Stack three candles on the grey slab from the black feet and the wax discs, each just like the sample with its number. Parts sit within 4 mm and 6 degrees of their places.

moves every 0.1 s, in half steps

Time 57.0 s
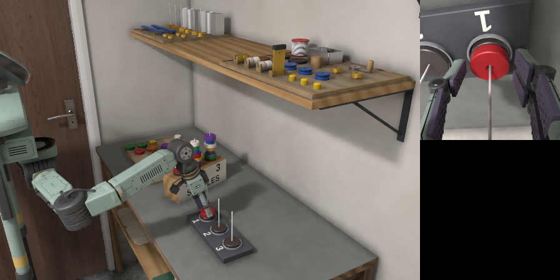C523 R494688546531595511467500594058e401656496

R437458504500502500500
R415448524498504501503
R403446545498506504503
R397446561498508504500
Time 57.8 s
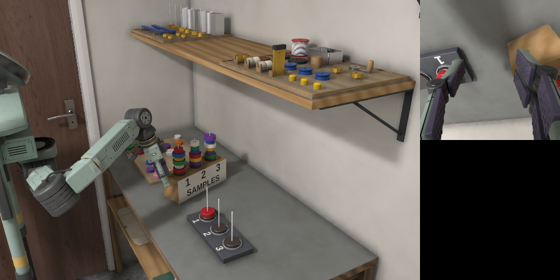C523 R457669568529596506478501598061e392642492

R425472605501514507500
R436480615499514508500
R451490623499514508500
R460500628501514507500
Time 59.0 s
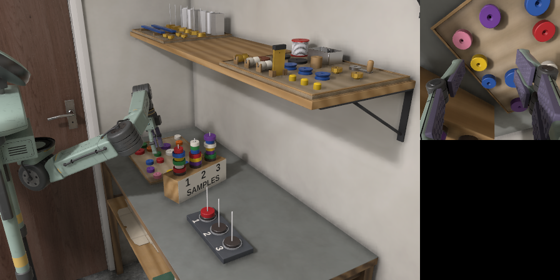C523 R441674647516599497510502599061e430626556

R503526628503514503500
R504526629503512503500
R505528631503512503500
R505528634504512502500
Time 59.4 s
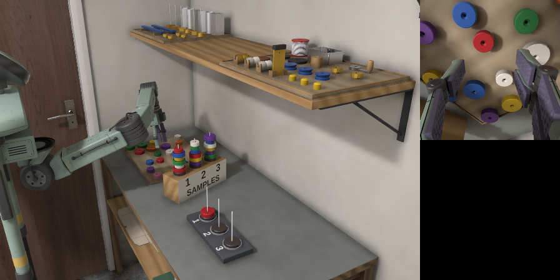C523 R442680674512599496520502598061e430629583

R504528629504510502500
R503526625504508502500
R505524615504508502500e454520615
R505520600503506500500
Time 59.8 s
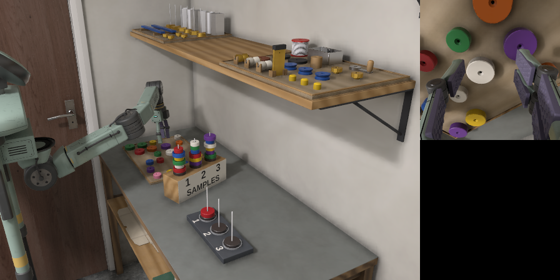C523 R443685698509599496527501596061e423635610

R504514571
R504510547
R504504523
hold
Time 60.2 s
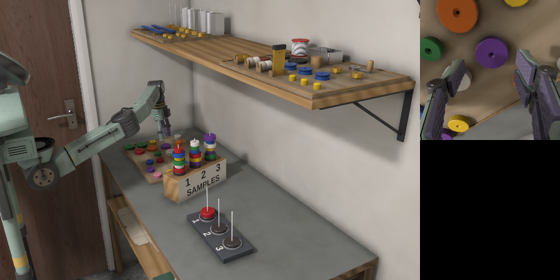C523 R443687707510599496527501596061e416638622

hold
R503500500
hold
R501504502
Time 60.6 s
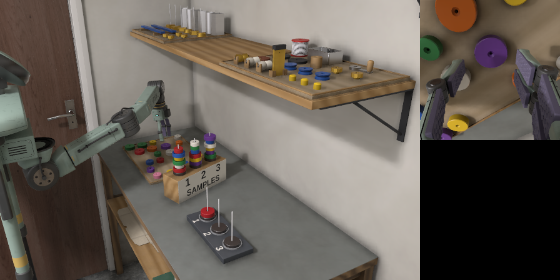C523 R443687707510599497527500596061e416638622

R501518502
R504536502
R504546502
R501544502
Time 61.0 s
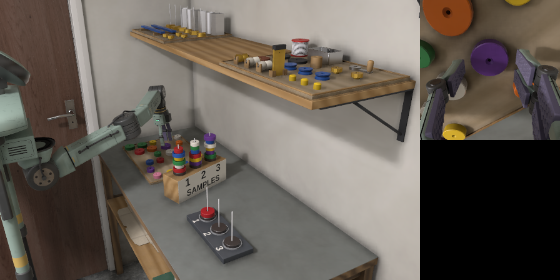C523 R444694707510599497527500596061e417641622

R500530500
R502514499501500502460
R500502500503502500460
R500500500502500499460
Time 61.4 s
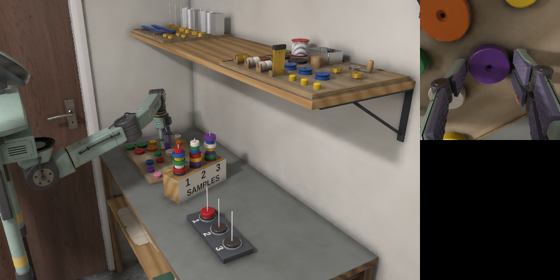C523 R444697707510599498528499596051e418642621

R500500500500500500460
R500500500500500500460
R500500500500500500490
R500500500500500500490
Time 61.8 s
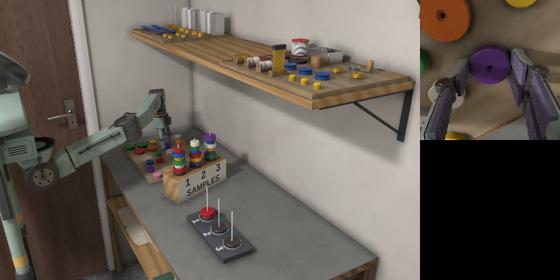C523 R444697707510599498527500596048e419642621

R500500500500500500490
R500496500
R500480500
R499460490
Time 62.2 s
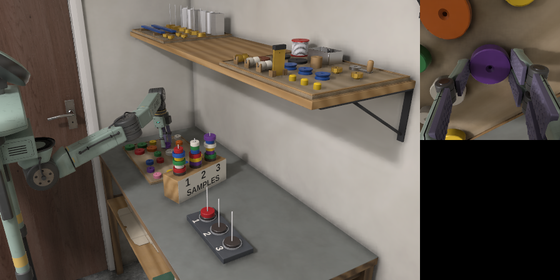C523 R444694707510599498527500596048e418642621

R497444457
R496442416
R496450386
R496462371
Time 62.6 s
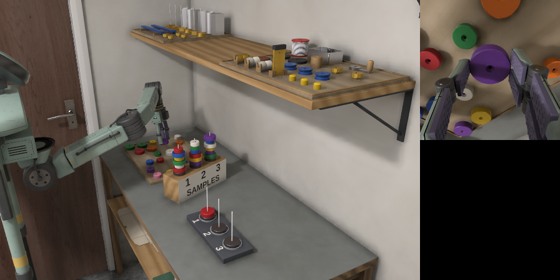C523 R443683689511599499527498596048e425633604

R495472366
R494474365
R494472362
R492472366
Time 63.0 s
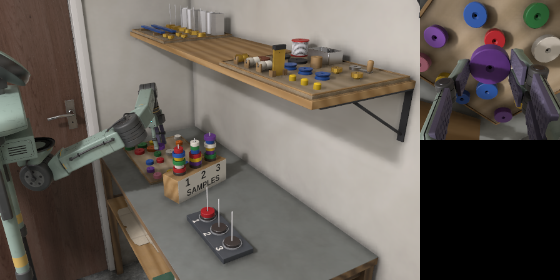C523 R441677661511599499527498596048e430627575

R492474366
R494474365
R495474366
R495474366
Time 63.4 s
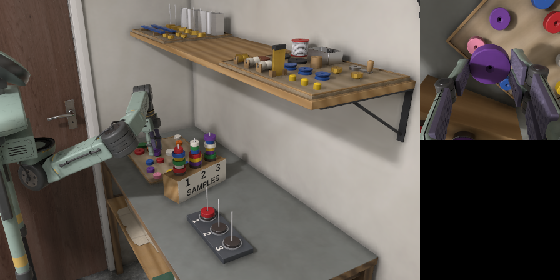C523 R440672633511599499527498596048e427624548

R494474365497500503500
R496474365
R502474365
R509474365
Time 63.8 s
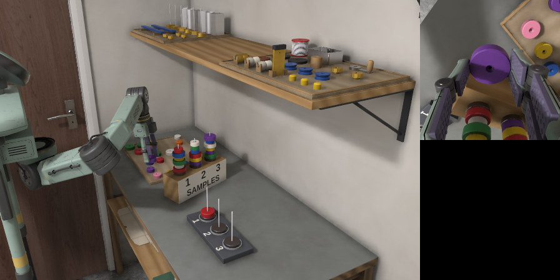C523 R440666605511599498527499596048e417626523

R519476367
R530480370e435518416
R544482374e427498428
R557484373e434496443
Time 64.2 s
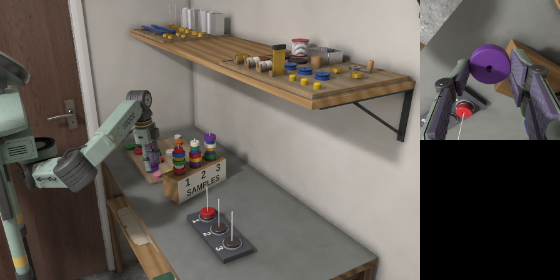C523 R447662578510599498527499596048e403630505

R572486382e456506462
R584492395e469494479
R597496407e487486498
R607496412e511496509
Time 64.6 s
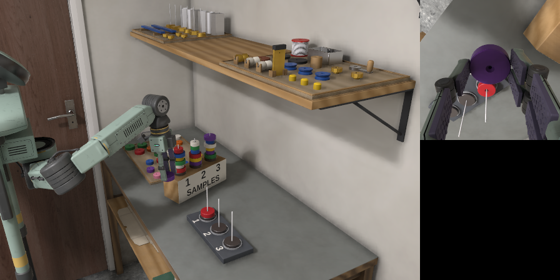C523 R465660557509600498527499596048e396629500

R612500421e530508519
R617502421e539508527
R614502424
R610500425
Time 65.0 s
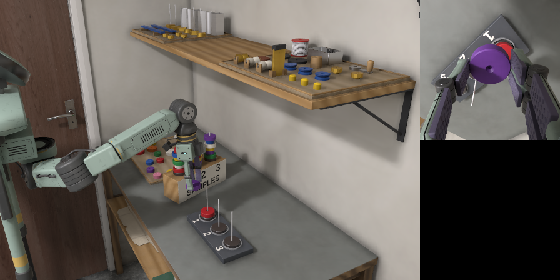C523 R488660540509600498527499596048e404630505

R602502432
R589502441
R565502456
R543500473
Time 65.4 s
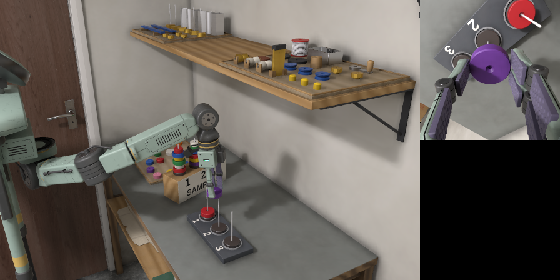C523 R504661529509600498527499596048e414631515

R524500487
R509500498
hold
hold
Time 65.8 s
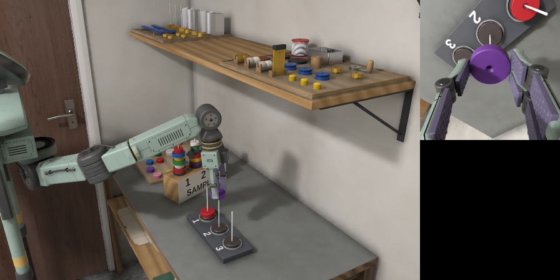C523 R506660528510599497527500596048e416631518

R503510500
R504520499
R503530497498502501500
R502536499
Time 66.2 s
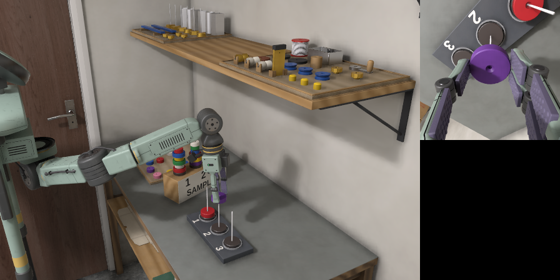C523 R506665528510599497528501596048e416633517

R500554500500500500500
R500570500
R498582501
R500582500
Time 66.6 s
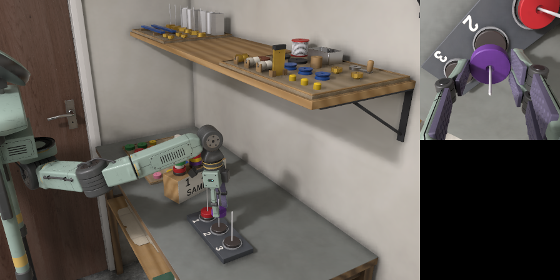C523 R506680528510599497528501596048e415639512

R500574500
R500558500
R499534498
R500516500500500500510
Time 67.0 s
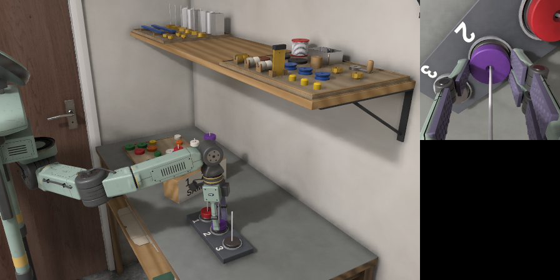C523 R506690528510599497528500596048e414645509

hold
hold
hold
hold
hold
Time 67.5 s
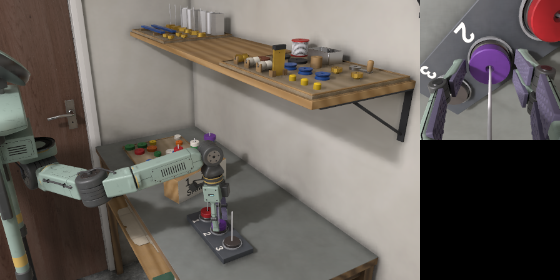C523 R506690528510599497528500596058e414646509

R500480500
R500454500
R498418501500498500500
R493396504500494500500
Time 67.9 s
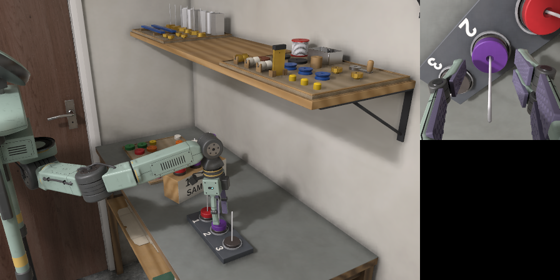C523 R506682528510599497527500596058e414641511

R473386518500490497500
R448396535500488497500
R420428551499488498500
R399458564500486500500
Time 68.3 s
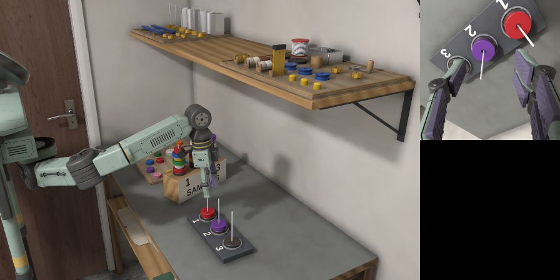C523 R496660535512599497520500598058e408631509

R389486570500484500500
R390498572500482500500
R390506578502480499500
R391508582502480499500
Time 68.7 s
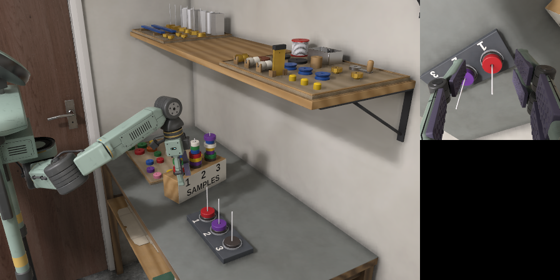C523 R474659550515599498507501600058e397630500

R396508588502480499500
R403510595501478502500
R411512605503476500500
R422514608502478499500
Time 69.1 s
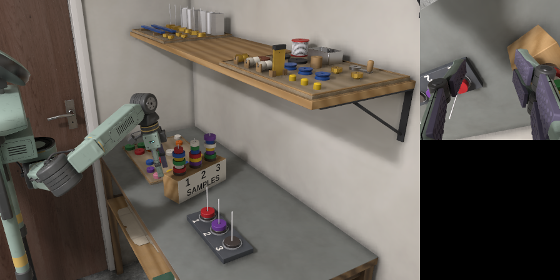C523 R454660569517599501491501600058e395629499

R428516616502476499500
R437518619503476500500
R446518624504476499500e553482557
R453518626503476497500e556476570
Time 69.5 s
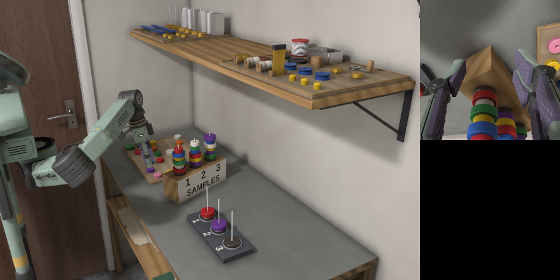C523 R440663594518598504475501597058e404626507

R458520632503476497500e569488585
R466520631503476497500e583514595
R470522633503476497500
R470522633503476497500e565506611
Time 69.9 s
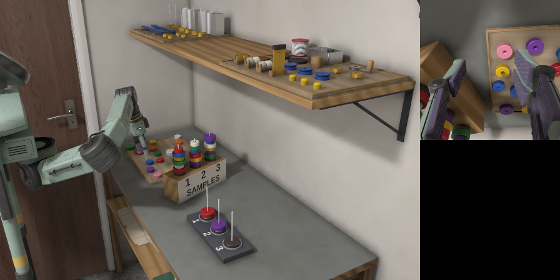C523 R433667621519598508459501591058e419625527

R470520633503476497500e563524618
R471520631504478499500e553526621
R472522636504478499500
R471520634505478496500
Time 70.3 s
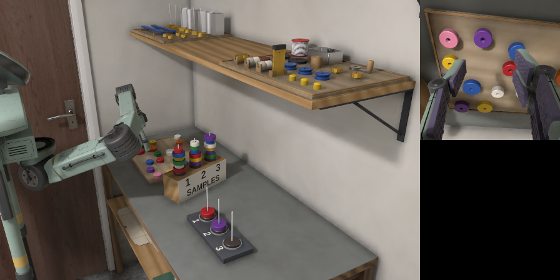C523 R427672648519598512445501583058e430627553

R471520634505478496500
R473520630505480496500
R473520630504482499500
R471522634504482499500
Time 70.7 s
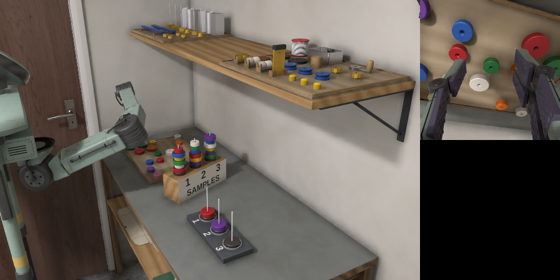C523 R421675675519597516433501574058e431628579

R471524631506484498500
R471526628505486496500
R477530613503490497500
R479534595504492499500
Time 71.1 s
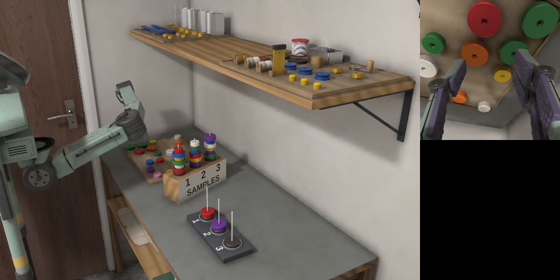C523 R415681702518597519426501568058e425632603

R487532564
R493526541
R499518520502498499500
hold
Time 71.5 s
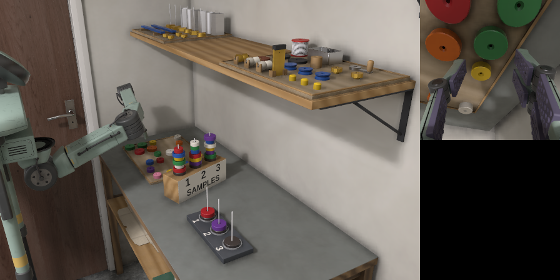C523 R413686711518596520425500566058e423635611

hold
R500500500
R500504500
R499518498
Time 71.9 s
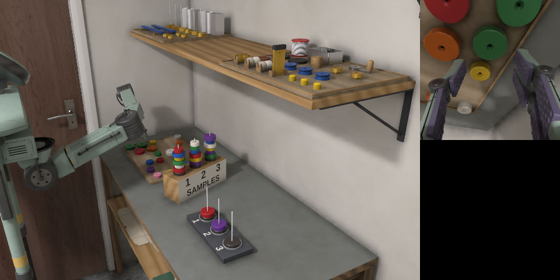C523 R413686711518596521424500565058e423635611

R497536497
R497546497
R497546497
R499530498
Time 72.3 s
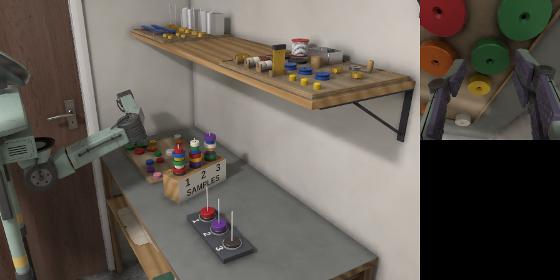C523 R413695711518596521425500566058e424639610

R500516500500500500460
R500506500500500500460
R500502500500500500460
R500500500500500500460
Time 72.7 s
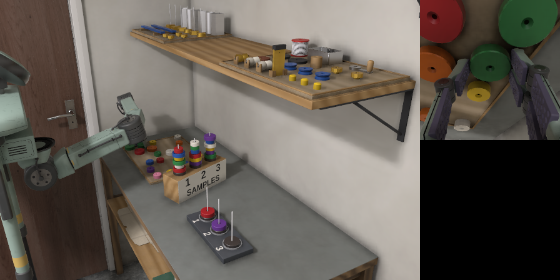C523 R413697711518596521425500566049e424640610

R500500500500500500490
R500500500500500500490
R500496500500500500490
R499480498
